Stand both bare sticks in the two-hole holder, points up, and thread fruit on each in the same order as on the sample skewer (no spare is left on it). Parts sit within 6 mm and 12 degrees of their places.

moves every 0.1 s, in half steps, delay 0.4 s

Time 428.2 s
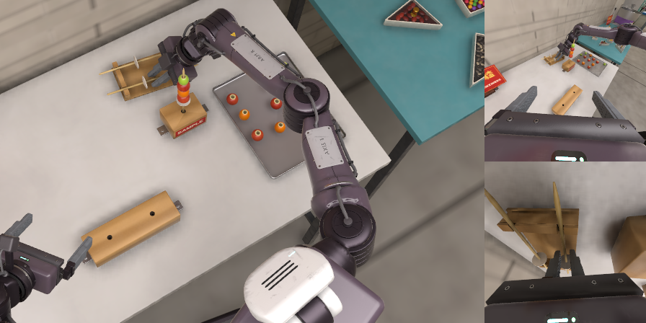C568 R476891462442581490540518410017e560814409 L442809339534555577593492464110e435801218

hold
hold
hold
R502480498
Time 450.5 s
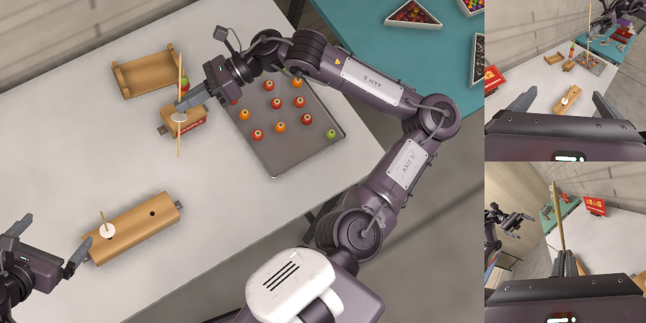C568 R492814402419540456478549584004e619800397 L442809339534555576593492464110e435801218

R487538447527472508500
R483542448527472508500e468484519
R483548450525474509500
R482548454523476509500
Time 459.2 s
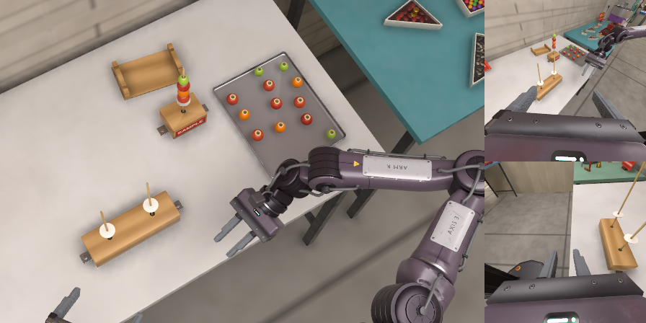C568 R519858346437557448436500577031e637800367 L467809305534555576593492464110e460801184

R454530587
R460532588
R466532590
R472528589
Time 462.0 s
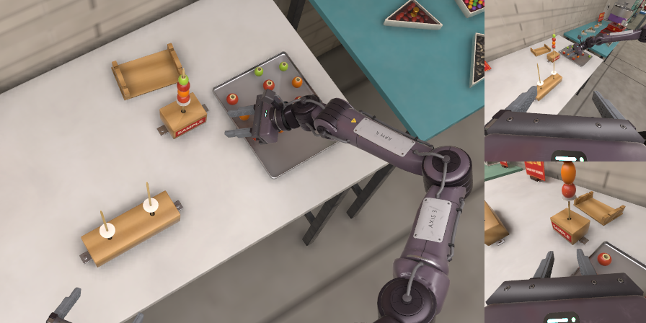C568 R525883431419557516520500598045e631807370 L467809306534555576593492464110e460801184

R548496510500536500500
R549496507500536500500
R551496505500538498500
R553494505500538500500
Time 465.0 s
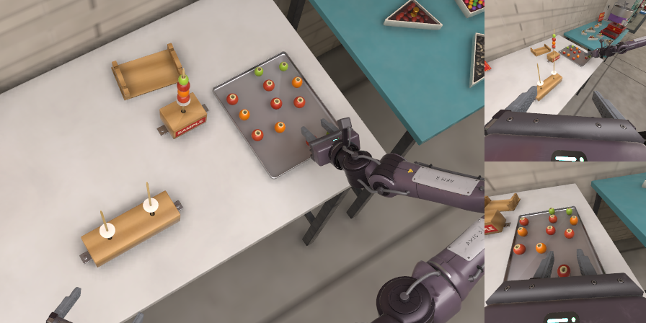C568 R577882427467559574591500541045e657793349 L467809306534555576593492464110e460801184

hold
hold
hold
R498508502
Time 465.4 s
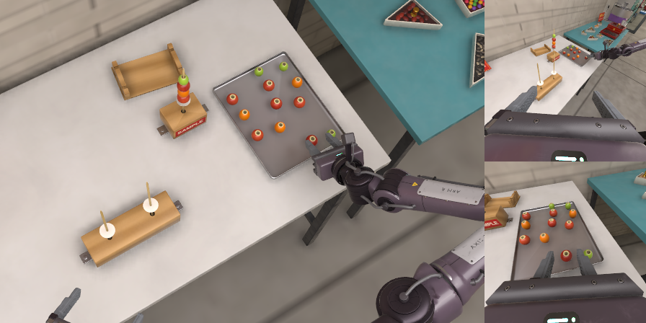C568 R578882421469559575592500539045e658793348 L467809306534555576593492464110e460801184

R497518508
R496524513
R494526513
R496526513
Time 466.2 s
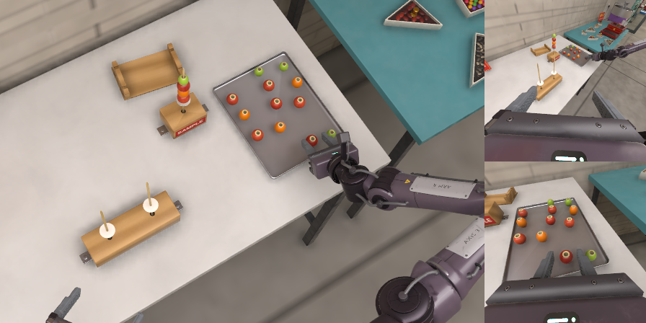C568 R576889425469559574592500539045e654796353 L467809306534555576593492464110e460801184

R500500500500500500497
hold
R500498498500500500497
hold
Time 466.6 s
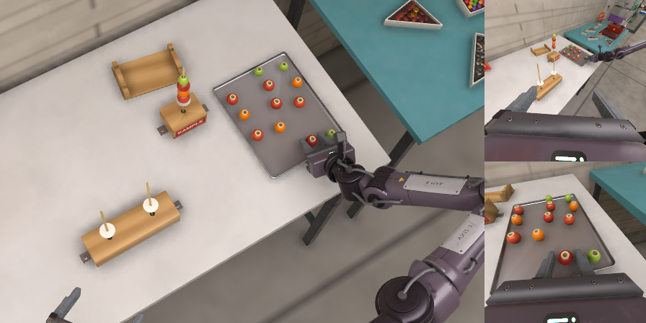C568 R576892427468559574592500539041e651798356 L467809306534555576593492464110e460801184

R502498498500500500497
hold
R502496498500500500497
hold
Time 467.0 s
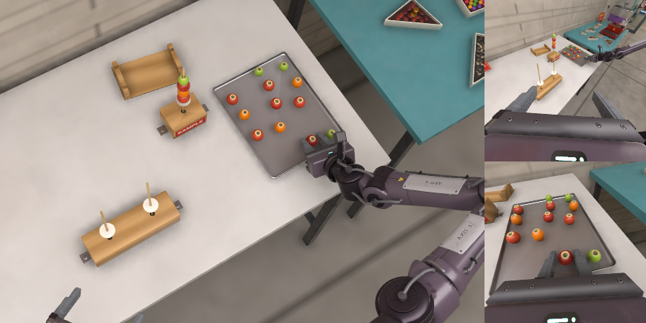C568 R575893427468559574592500539035e651798356 L467809306534555576593492464110e460801184

R500494498500500500497
R500480498
R500460498
R499446494e523492475
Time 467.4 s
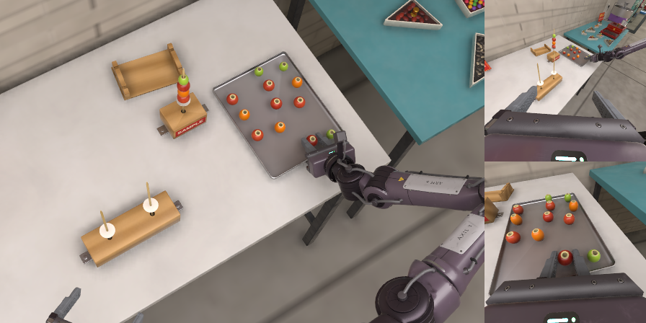C568 R576892427468559574592500539029e651797355 L467809306534555576593492464110e460801184

R497438492
R488438484500494500500
R476440473500488500500
R465440463500482500500
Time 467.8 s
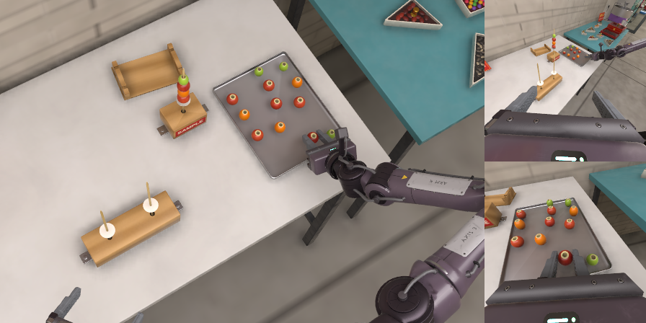C568 R575883426468559574592501539028e655795352 L467809306534555576593492464110e460801184

R453440454500476500500
R444438445502470500500
R439438440502466500500e512500482
R437444438500464500500e509508489
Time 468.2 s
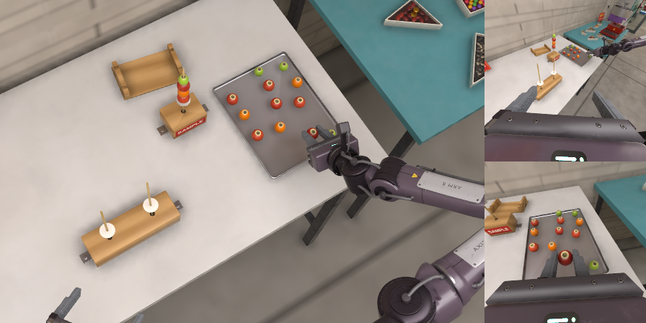C568 R570872421462559571588500547028e660792345 L467809306534555576593492464110e460801184

R435448440500462500500
R433452441500462500500
R431454439500462500500
R431454437498462500500
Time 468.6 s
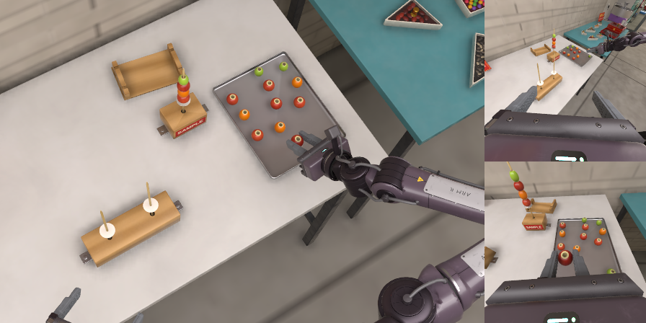C568 R557859409446559560574500567028e662792341 L467809306534555576593492464110e460801184

R428454433498464500500
R424456434500466500500
R422460436500466500500
R430464443500472502500
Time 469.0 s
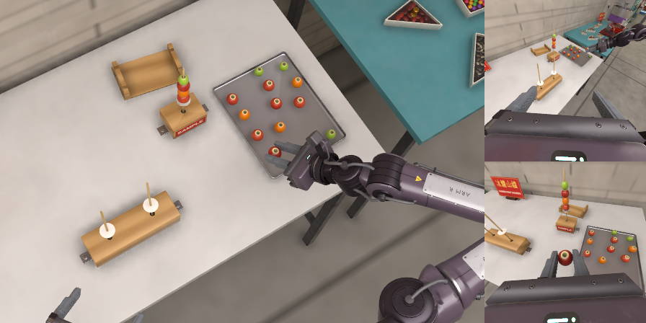C568 R541848396431559541551500586028e661793344 L467809306534555576593492464110e460801184

R437468450500482502500
R437470450500492500500
R428468447500496500500
R420468445
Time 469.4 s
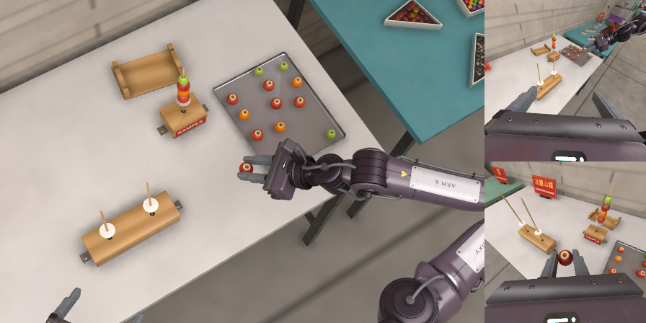C568 R525840382423559523529500596028e653796354 L467809306534555576593492464110e460801184

R414468445
R412470446e372508552
R410472446
R408472448
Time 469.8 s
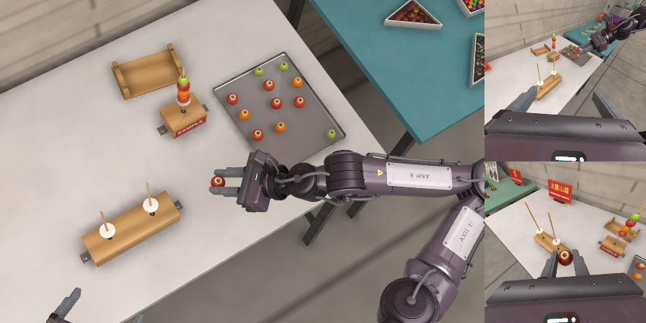C568 R508833371422559519524500597028e636800367 L467809306534555576593492464110e460801184

R409476452
R412482460
R421488467
R445492479
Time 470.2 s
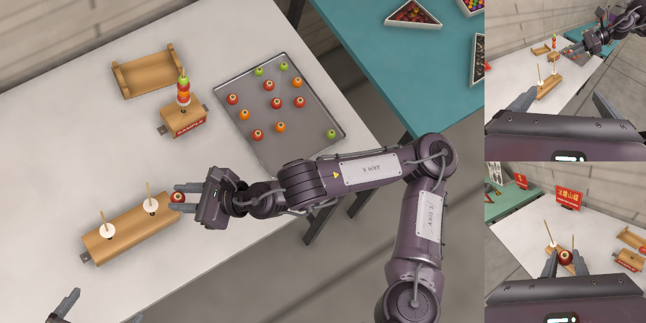C568 R485826359422559519524500597028e608801377 L467809306534555576593492464110e460801184

R469494492
R488496500
hold
hold
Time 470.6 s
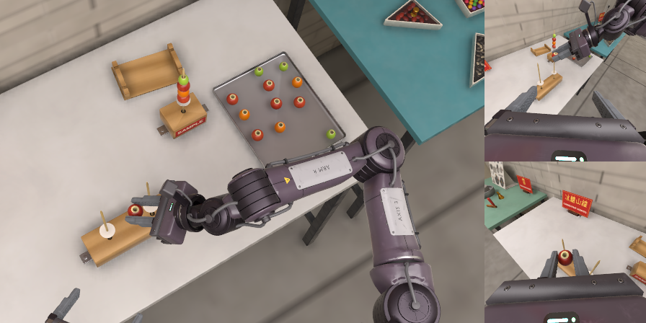C568 R469825353422559520524500597028e587800376 L467809305534554576593492464110e460801184

hold
hold
hold
hold
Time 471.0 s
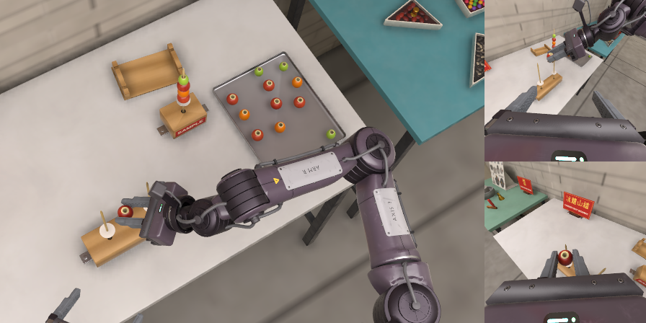C568 R468824353422559520524500597028e585800376 L467809305534554576593492464110e460801184

R504498499
R506498499
hold
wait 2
R486500504
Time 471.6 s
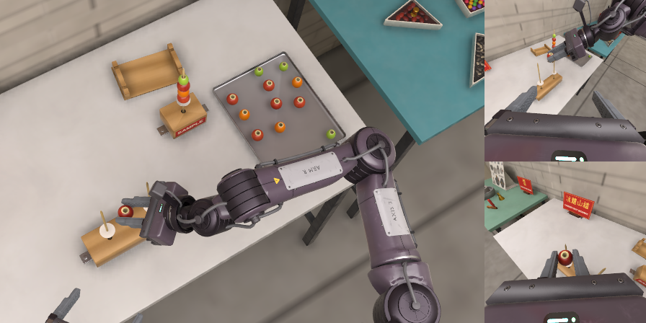C568 R468824353422559520524500597028e585800376 L467809305534554576593492464110e460801184

R471500508
R459500510
R457500510500502500500e464492491
R463506509
R473510508500500502500
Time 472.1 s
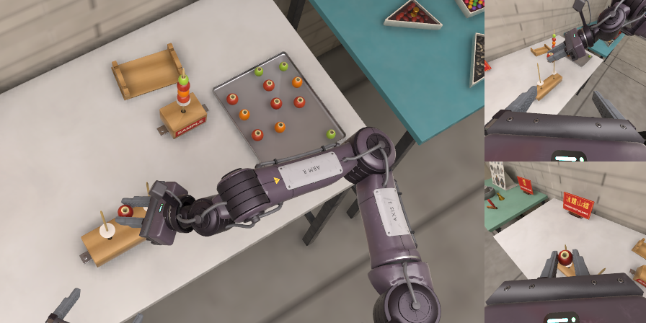C568 R466824354422559520524500597028e583800376 L467809305534554576593492464110e460801184

R486516504
R498518502
R502520500
R502522500
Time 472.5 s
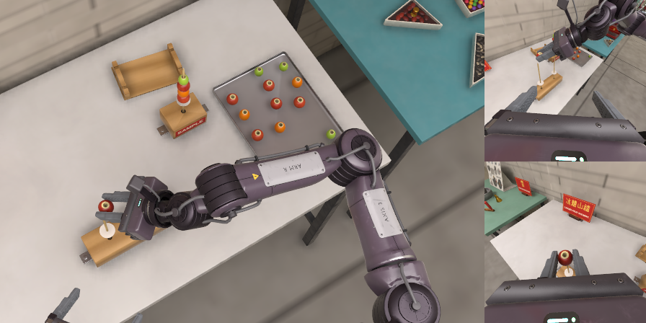C568 R457826356422559520525500597028e577800374 L467809305534554576593492464110e460801184

R502522500
R504524499
R504532499
R504540501
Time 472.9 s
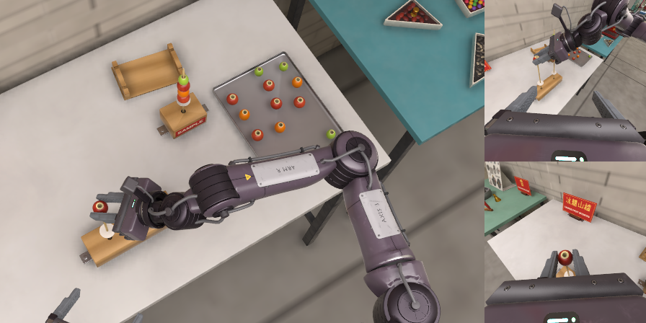C568 R455830356422559520525500597028e577802374 L467809305534554576593492464110e460801184

R502546502
R502550500
R502552500
R502554502
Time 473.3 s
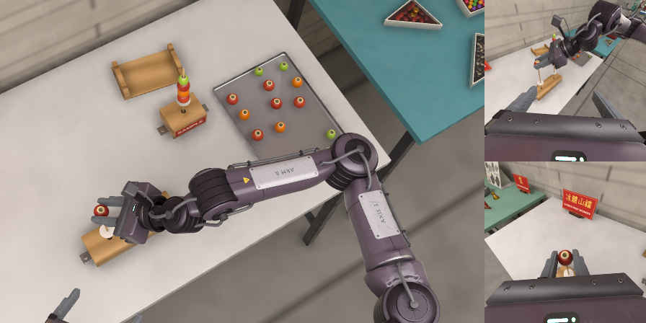C568 R455837356422559520525500597028e578806374 L467809305534554576593492464110e460801184

R502554502
R502552502
R502550502
R504550499
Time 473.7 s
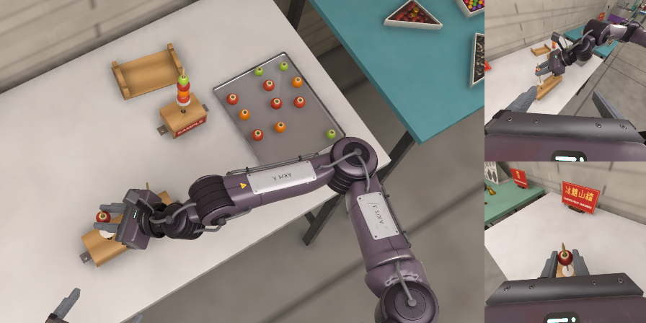C568 R455849357422559520525500597028e580811374 L467809305534554576593492464110e460801184

R504538499
R502524500500500500517
R502510500
hold
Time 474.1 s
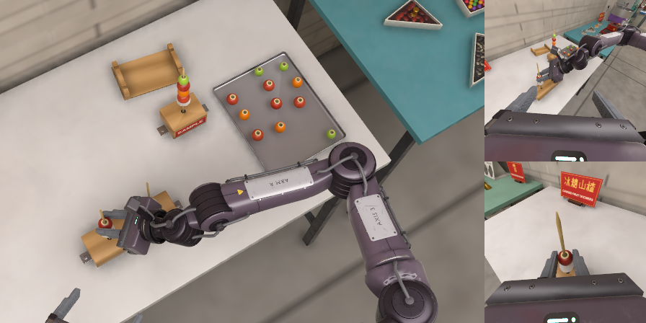C568 R455861357422559520525500597028e581816374 L467809305534554576593492464110e460801184

hold
hold
hold
hold
